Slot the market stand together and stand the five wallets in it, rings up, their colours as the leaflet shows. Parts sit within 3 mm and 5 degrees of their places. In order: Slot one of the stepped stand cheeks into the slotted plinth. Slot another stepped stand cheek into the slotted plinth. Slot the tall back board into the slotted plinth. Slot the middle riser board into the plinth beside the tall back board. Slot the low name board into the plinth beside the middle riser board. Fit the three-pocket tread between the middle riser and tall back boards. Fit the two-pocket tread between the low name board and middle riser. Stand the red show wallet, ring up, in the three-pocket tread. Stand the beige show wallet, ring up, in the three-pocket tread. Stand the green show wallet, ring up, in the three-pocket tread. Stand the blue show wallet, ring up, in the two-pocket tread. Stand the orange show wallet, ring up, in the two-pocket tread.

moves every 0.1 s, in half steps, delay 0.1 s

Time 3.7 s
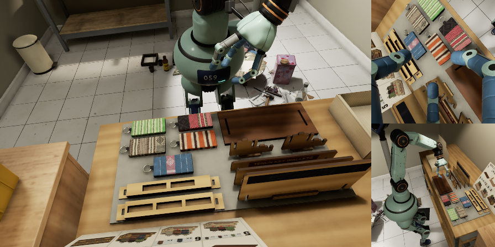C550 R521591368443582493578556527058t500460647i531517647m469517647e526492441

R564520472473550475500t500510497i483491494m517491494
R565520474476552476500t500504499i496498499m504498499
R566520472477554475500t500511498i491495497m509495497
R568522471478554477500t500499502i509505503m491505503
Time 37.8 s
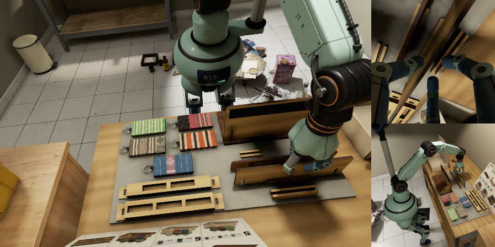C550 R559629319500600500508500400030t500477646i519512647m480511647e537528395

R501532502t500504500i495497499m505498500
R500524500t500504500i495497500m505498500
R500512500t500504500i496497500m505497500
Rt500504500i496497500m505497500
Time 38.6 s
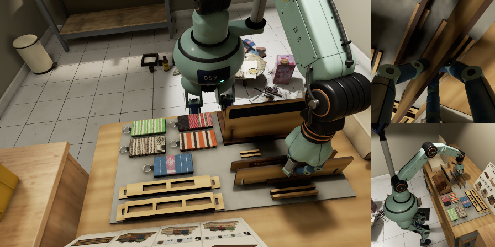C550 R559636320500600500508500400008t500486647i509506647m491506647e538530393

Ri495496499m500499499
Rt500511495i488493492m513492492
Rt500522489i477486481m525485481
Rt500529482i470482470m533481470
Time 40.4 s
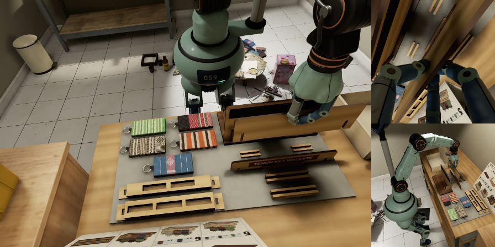C550 R558602337500600500508500400000t500488646i505504646m495504646e533508412

R494442596504500500500
R493464603
R493506598
R494548587
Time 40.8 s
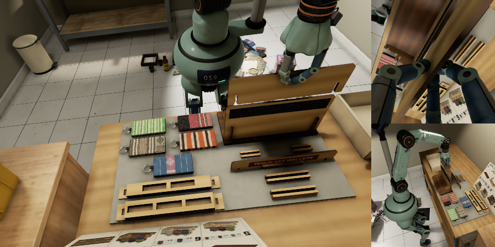C550 R556591356500600501508501400000t500488646i505504646m495504646e528496431

R497576561
R498588534
R500574513
R500550504
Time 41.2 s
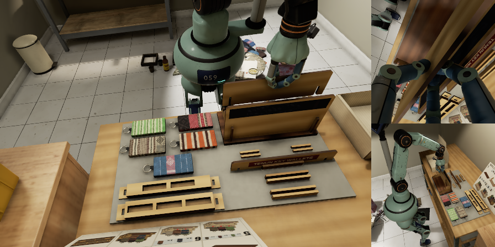C550 R555608370500600502508502400000t500488646i504504646m495504646e527494436

R499526503
hold
hold
hold
R499504498
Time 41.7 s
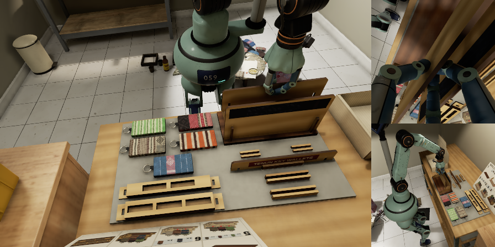C550 R555613371500600502508502400000t500488646i504504646m495504646e529495432

R500508496
R500508496
R499508498
R500510500
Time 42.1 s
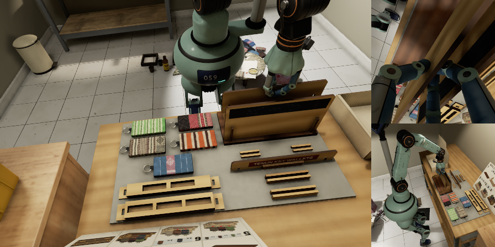C550 R555614370500600502508502400000t500488646i504504646m495504646e529496431

R500512500
R500518500
R500524500
R500526500
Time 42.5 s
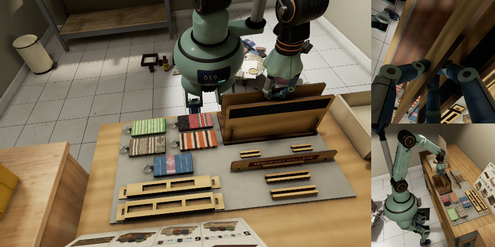C550 R555617370500600502508502400000t500488646i504504646m495504646e530497429

R500526500
R500522500
R501516502
R500512500
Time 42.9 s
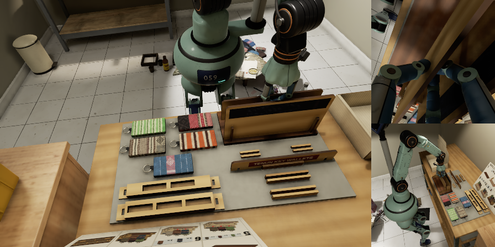C550 R555623370500600502508502400000t500488646i504504646m495504646e531499426

R500514500
R500520500
R500524500
R500522500
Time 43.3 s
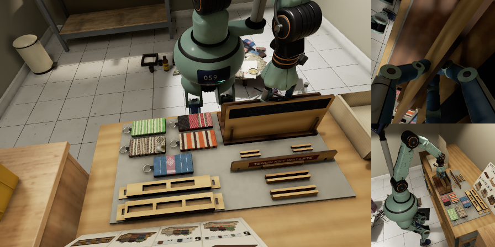C550 R555626370500600502508502400000t500488646i504504646m495504646e532500424

R500518500
R500516500
R499512498
R499508498
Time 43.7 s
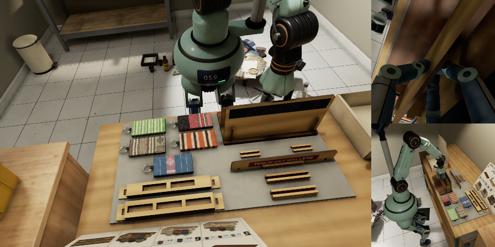C550 R555631370500600502508502400000t500488646i504504646m495503646e533502421

R500506500
hold
hold
hold
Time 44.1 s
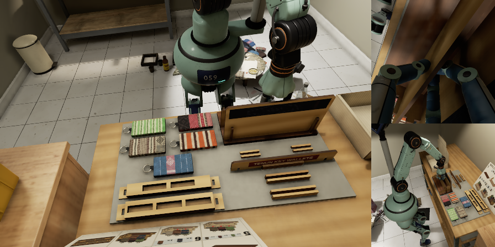C550 R555632370500600502508502400000t500488646i504504646m495504646e533502420

R500486500
R500472500
R500464500
R500462500
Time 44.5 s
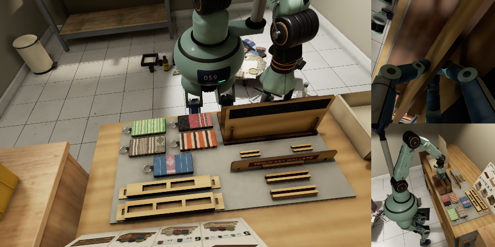C550 R555628370500600502508502400000t500488646i504504646m495504646e532501422

R500460500
R500458500
R500460500
R500462500
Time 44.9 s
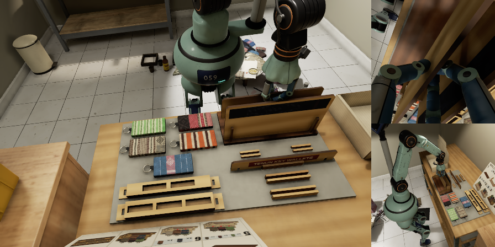C550 R555620370500600502508502400000t500488646i504504646m495504646e530498428

R504464500500502504500
R505470502502502508500
R504482500501502506500
hold
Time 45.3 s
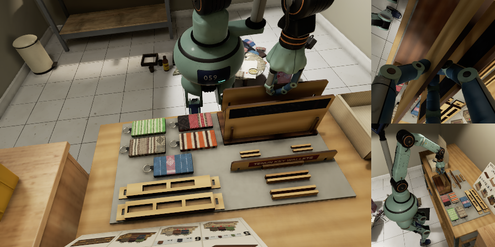C550 R555612370497600502507502400000t500488646i504504646m495504646e529496432

hold
hold
R496504502498498496500
R495510503497496495500
R496512502498498496500
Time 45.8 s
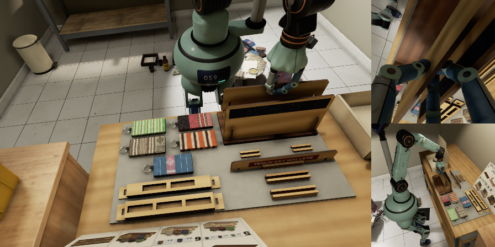C550 R555613370497600501507501400000t500488646i504504646m495504646e529496432

R498510501
R500510500
R500514500
R500518500
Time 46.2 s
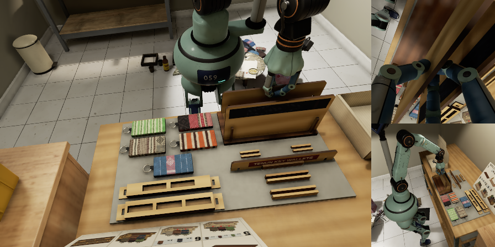C550 R555615370499600501508501400000t500488646i504504646m495504646e529496431

R500524500
R500526500
R500526500
R500520500499500498500
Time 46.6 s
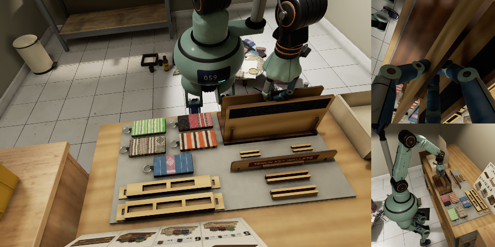C550 R555620370499600501508501400000t500488646i504504646m495504646e530497428

R500514500
R500514500
R500516500
R500518500
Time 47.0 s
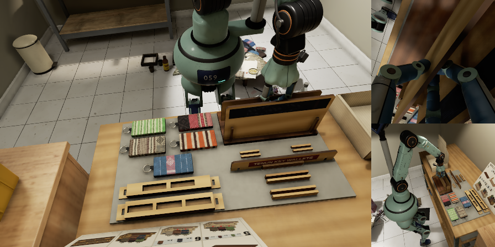C550 R555624370500600500508500400000t500488646i504504646m495504646e531499426

R500522500
R500522500
R500520500
R500516500
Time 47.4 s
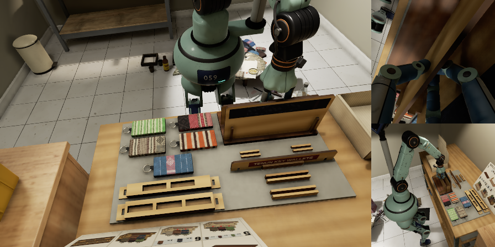C550 R555629370500600500508500400000t500488646i504504646m495504646e532501423

R500512500
R500508500
R500506500
hold
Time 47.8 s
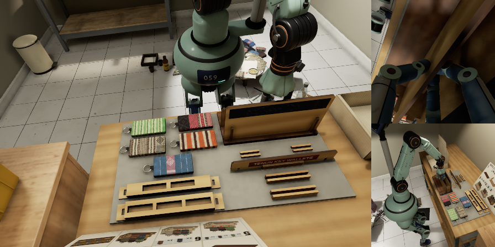C550 R555632370500600500508500400000t500488646i504504646m495504646e533502421

hold
R500488500
R500472500
R498464501
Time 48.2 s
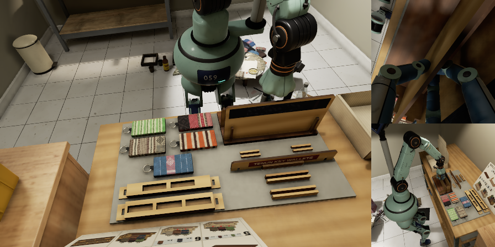C550 R555631370500600500508500400000t500488646i504504646m495504646e533502422

R499462503
R500460500
R500460500
R500460500
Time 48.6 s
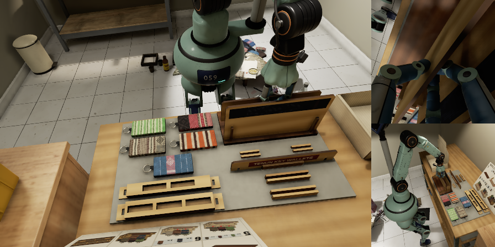C550 R555623370500600500508500400000t500488646i504504646m495504646e531498427

R500460500
R501464502503500503500
R502470504504502505500
R503482501
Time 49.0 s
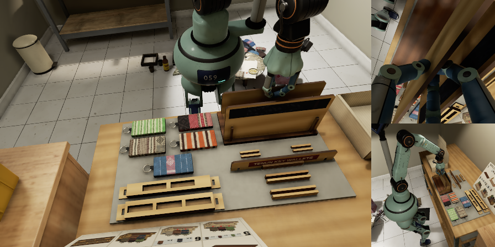C550 R555615371499600501508501400000t500488646i504504646m495504646e529496432

R502494499501500502500
hold
hold
R499502498499498498500
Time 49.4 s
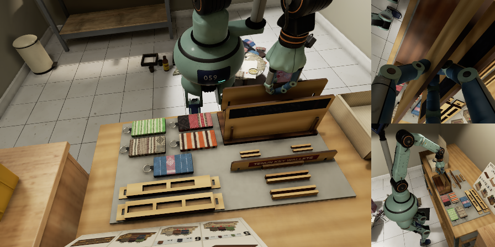C550 R555612371497600502507502400000t500488646i504504646m495504646e529495432

R499502498496498495500
R497504499
R498506501
R500508500
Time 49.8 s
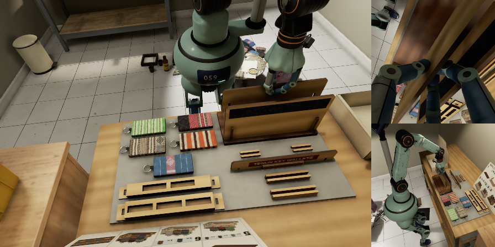C550 R555613370499600500508500400000t500488646i504504646m495504646e529495433

R502510499
R500512500
R500514500
R500518500
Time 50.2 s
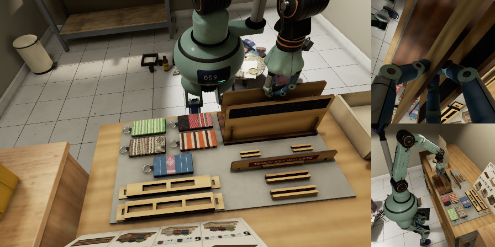C550 R555615370499600500508500400000t500488646i504504646m495504646e529496431

R500522500
R500526500
R500526500
R500520500
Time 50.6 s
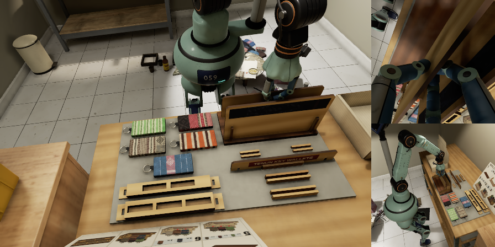C550 R555619370499600500508500400000t500488646i504504646m495504646e530497429

R500514500
R500514500
R500516500
R500520500
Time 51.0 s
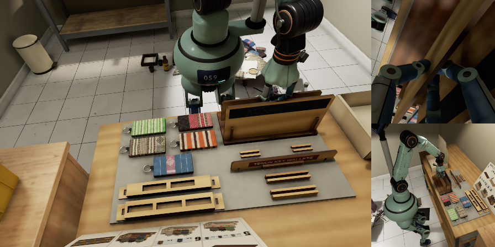C550 R555624370499600500508500400000t500488646i504504646m495504646e531499426

R500522500
R500522500
R500518500
R500514500
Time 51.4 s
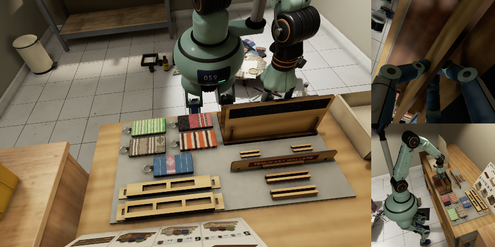C550 R555629370499600500508500400000t500488646i504504646m495504646e532501423

R500512500
R500510500
R500506500
hold
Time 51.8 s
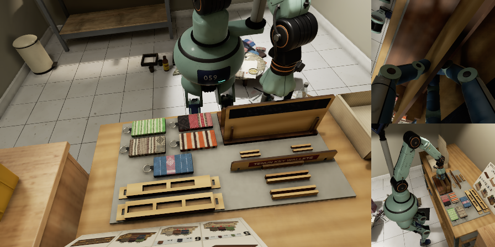C550 R555632370499600500508500400000t500488646i504504646m495504646e533502421

hold
R499500498t500520488i477486480m524486480
Rt500507497i491495495m509495495
R501500497t500499500i501500500m499500500
R501500497t500497500i502501500m497501500
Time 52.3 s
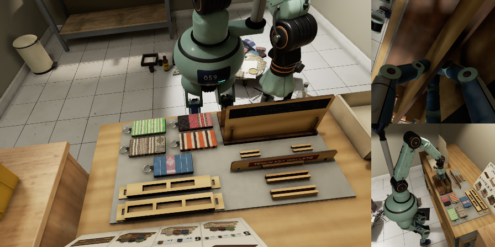C550 R555632370499600500508500400001t500487646i505504646m494504646e533502421

Rt500496499i504502499m496502499
Rt500488499i512507500m488507500
Rt500487499i512506500
Rt500494501i510505501m491505501
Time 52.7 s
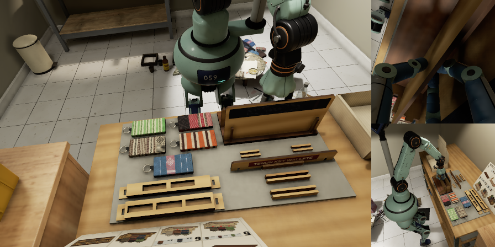C550 R555632370499600500508500400013t500481646i510506646m489506646e533502421

R500498500t500499501i508504501m493504501
R500484500
R500468500
R500452500
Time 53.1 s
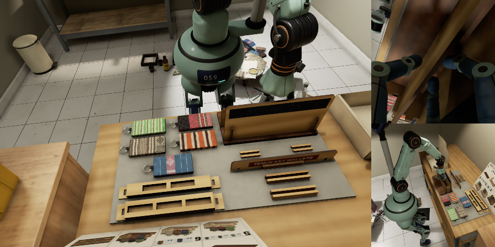C550 R555631370499600500508500400034t500474647i521512647m479512647e533501422

R499438498
R500418491
R501406482
R503408463
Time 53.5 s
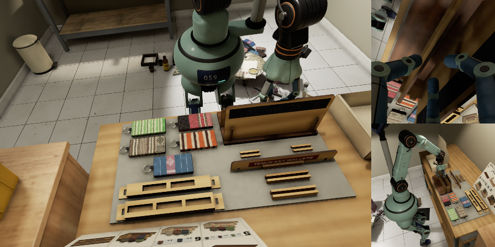C550 R555617369499600500508500400036t500474647i522513647m478513647e530497430

R504426443
R506466418502500499500
R506512404
R506550409
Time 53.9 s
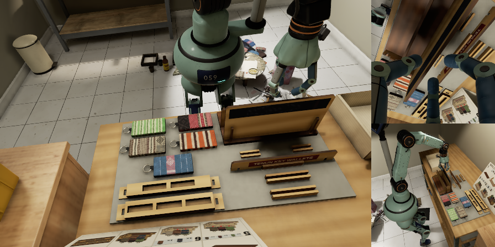C550 R556602357500600500508500400036t500474647i522513647m478513647e529497429

R507572420
R506586433497500499500
R505592445
R503592454
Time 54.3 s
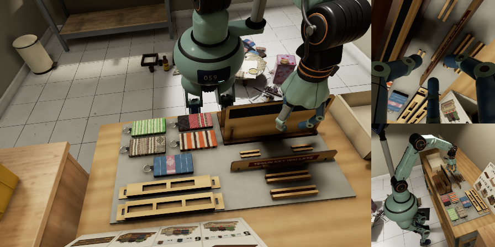C550 R557616339500600501508501400036t500474647i522513647m478513647e534509411

R502586462
R503566472
R502546486
R502522495
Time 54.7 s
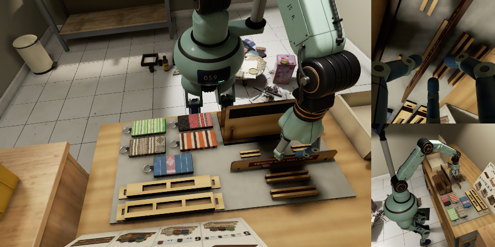C550 R558633331500600501508501400036t500474647i522513647m478513647e537521400

hold
R500502500
hold
R498504501t500506500i495497500m505497500
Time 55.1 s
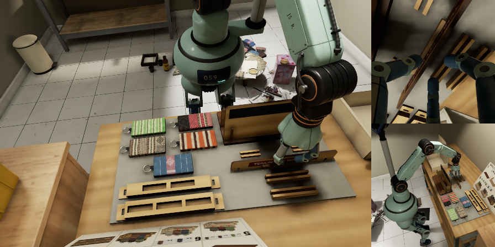C550 R558636330500600500508500400036t500474647i522513647m478513647e537523398

R499518503
R499534503500502500500t500506500i495497500m505497500
R501536502t500506500i495497500m505497500
R500528500t500505500i495497500m505497500
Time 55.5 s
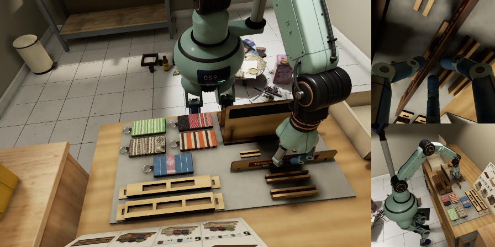C550 R558641331500600500507500400024t500480647i518510647m482510647e537524397

R499514503t500505500i495497500m505497500
R500504500t500506499i494497499m506497499
Ri494497499m506497499
Rt500501500i495497500m505497500
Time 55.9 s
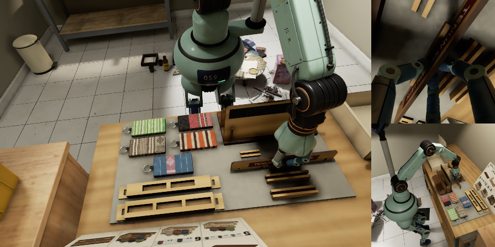C550 R558644331500600500507500400011t500487647i511507647m489507647e538526396

Ri496497500m504497500
Ri495497500m505496500
R500500500t500502499i498498499m502498499
Rt500512494i487492491m513492491
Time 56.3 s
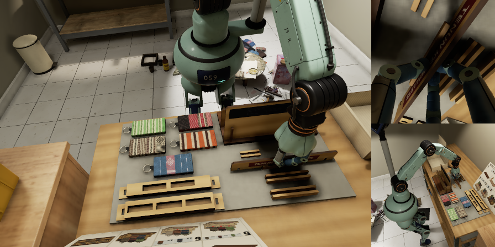C550 R558644331500600500507500400005t500486647i507505648m493505648e538526396

Rt500522487i476485479m524485479
Rt500528482i469481471m531482471
R500496500i471482472
R500482500i471483473m529483473
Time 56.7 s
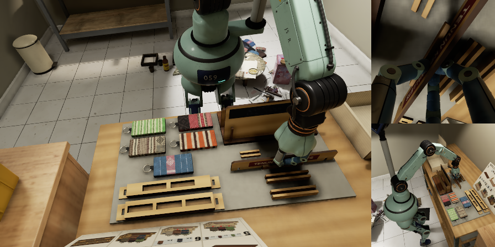C550 R558644331500600500507500400000t500488646i505504645m495504645e538526396

R500466500
R500444509
R498426519
R498410529
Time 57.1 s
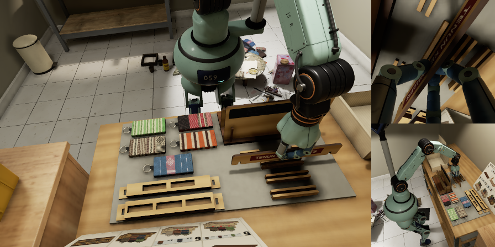C550 R558634332500600500507500400000t500488646i505504645m495504645e537522399

R498400538m529482473
R497398550
R496404557503500501500
R494410569
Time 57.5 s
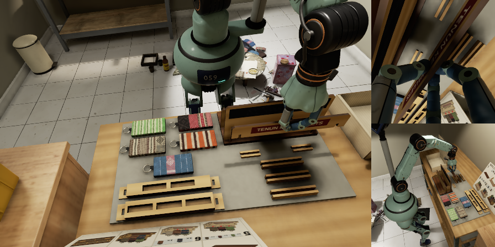C550 R557613341500600499507499400000t500488646i505504645m495504645e534508412

R493426580503498501500
R492450596
R492478605503500501500
R492516601
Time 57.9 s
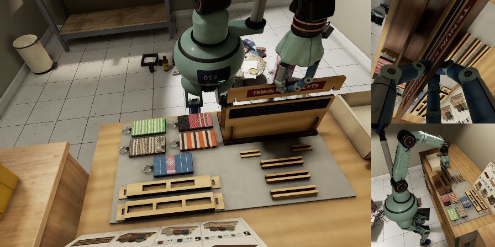C550 R556599360500600500508500400000t500488646i505504645m495504645e529496430

R495550593504500500500
R495580575
R496594553503500501500
R497600537
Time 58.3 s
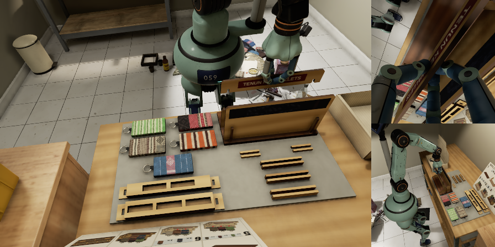C550 R554611379500600501508501400000t500488646i505504645m495504645e526492440

R497594521
R499572512
R500546504
R498522501
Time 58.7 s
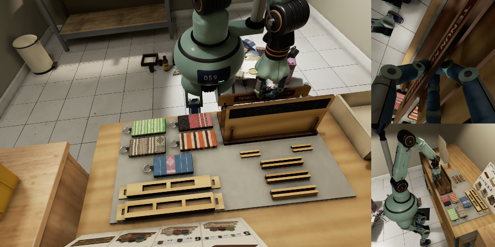C550 R554629383499600502508502400000t500488646i505504645m495504645e531497430

R498506501
hold
hold
R504500500
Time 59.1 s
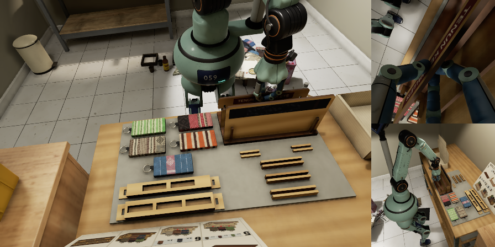C550 R554631383499600502508502400000t500488646i505504645m495504645e531498428

R507500501
R504502500
R502506499
R500508500
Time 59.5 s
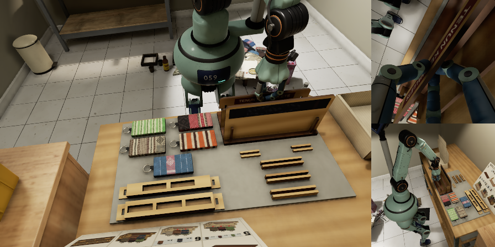C550 R555632383499600502508502400000t500488646i505504645m495504645e532498428

R500510500
R500510500
R500510500
R500512500
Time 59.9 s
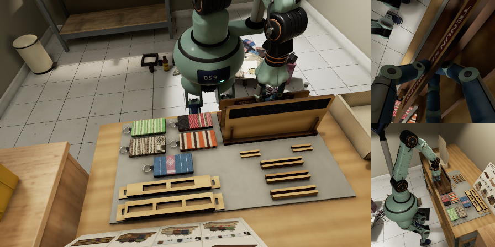C550 R555634383499600502508502400000t500488646i505504645m495504645e533499426

R500512500
R500512500
R500512500
R500512500
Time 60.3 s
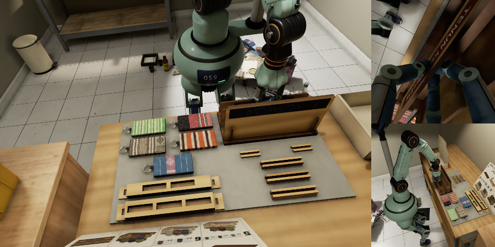C550 R555637383499600502508502400000t500488646i505504645m495504645e533500424

R500512500
R500514500
R500518500
R500520500
